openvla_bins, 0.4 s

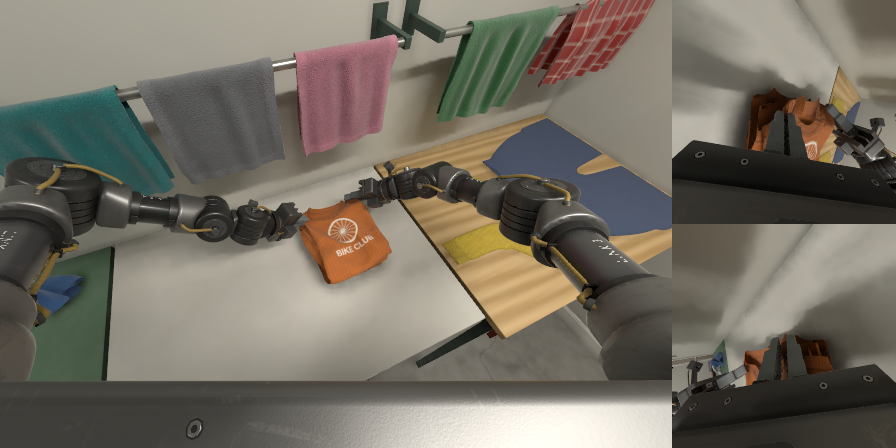R 45 -83 845, -76 12 64, 65 21 73, 9. L -99 -10 790, 50 -7 86, 64 -65 -42, 3. Base. Head 0 54. Camera 1556, 0 -58 -81

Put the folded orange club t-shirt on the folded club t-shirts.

125 127 125 128 128 128 45 128 128 128 128 128 128 0 128 128 128 128 128
